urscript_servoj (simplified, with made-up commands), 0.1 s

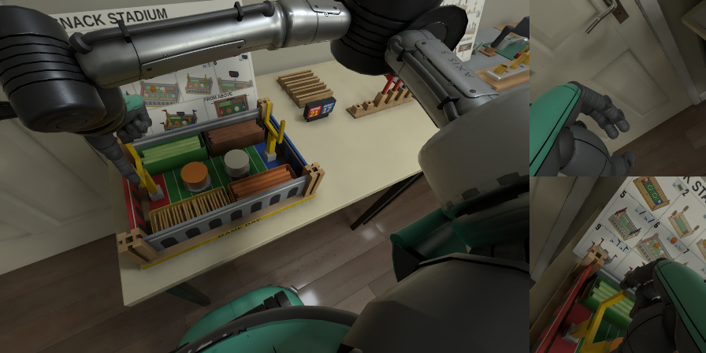R joints 104 20 -90 116 58 -93 95, 437 52 168, 0 -1 -100, 100 0 0, 63, tips 15 -6 124, 15 100 125, 6 44 74, -10 41 64, -21 39 57. L joints 95 104 -59 120 95 -78 19, 401 420 292, -2 -2 -100, -100 0 2, 22, tips 15 -28 124, 24 -65 126, 6 -65 126, -10 -40 66, -21 -39 59. Torso joints 222. Base. Head -26 48. Camera 133 -34 461, 48 -29 -82, -43 -90 7
right: servoj([1.8163, 0.3429, -1.5778, 2.0194, 1.0156, -1.6250, 1.6599])
right: rq_move(89)
right: set_thumb([0.015, -0.006, 0.124])
right: set_index([0.015, 0.100, 0.125])
right: set_middle([0.006, 0.044, 0.074])
right: set_ring([-0.010, 0.041, 0.064])
right: set_little([-0.021, 0.039, 0.057])
left: servoj([1.6502, 1.8195, -1.0359, 2.0986, 1.6495, -1.3616, 0.3237])
left: rq_move(197)
left: set_thumb([0.015, -0.028, 0.124])
left: set_index([0.024, -0.065, 0.126])
left: set_middle([0.006, -0.065, 0.126])
left: set_ring([-0.010, -0.040, 0.066])
left: set_little([-0.021, -0.039, 0.059])
set_torso([0.222])
set_base([0.000, 0.000, 0.0000])
set_head([-0.4543, 0.8366])

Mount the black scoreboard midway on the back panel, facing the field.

right: servoj([1.8222, 0.3415, -1.5689, 2.0162, 1.0248, -1.6305, 1.6544])
right: set_thumb([0.015, -0.005, 0.125])
right: set_index([0.015, 0.099, 0.125])
right: set_ring([-0.010, 0.041, 0.066])
right: set_little([-0.021, 0.039, 0.059])
left: rq_move(196)
left: set_ring([-0.011, -0.040, 0.066])
set_base([0.000, 0.000, -0.0001])
